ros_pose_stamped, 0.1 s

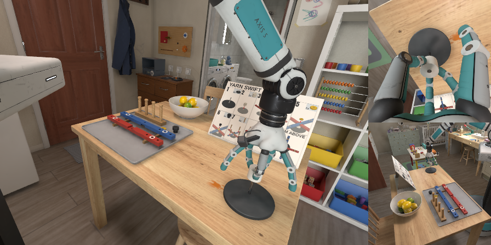R 701 0 861, -1 0 -100, 54 84 0, 32, tips 0 -24 146, 89 -29 145, 14 19 146, -14 19 146, -89 -29 145. Base. Camera 394 -360 1175, 21 89 -40, 98 -19 8
pose: {position: {x: 0.7008, y: 0.0001, z: 0.8609}, orientation: {x: -0.280, y: -0.960, z: 0.001, w: 0.004}}
gripper: {position: 0.0316}
thumb: {thumb_x: 0.0000, thumb_y: -0.0244, thumb_z: 0.1457}
index: {index_x: 0.0885, index_y: -0.0287, index_z: 0.1451}
middle: {middle_x: 0.0140, middle_y: 0.0188, middle_z: 0.1459}
ring: {ring_x: -0.0139, ring_y: 0.0190, ring_z: 0.1458}
little: {little_x: -0.0887, little_y: -0.0292, little_z: 0.1447}
base: {forward: 0.0000, left: 0.0000, turn_left: 0.000}

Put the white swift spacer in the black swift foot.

pose: {position: {x: 0.7012, y: 0.0000, z: 0.8297}, orientation: {x: -0.280, y: -0.960, z: 0.001, w: 0.004}}
gripper: {position: 0.0167}
thumb: {thumb_x: 0.0000, thumb_y: -0.0099, thumb_z: 0.1383}
index: {index_x: 0.0886, index_y: -0.0287, index_z: 0.1450}
middle: {middle_x: 0.0043, middle_y: 0.0078, middle_z: 0.1384}
ring: {ring_x: -0.0056, ring_y: 0.0084, ring_z: 0.1397}
little: {little_x: -0.0887, little_y: -0.0294, little_z: 0.1447}
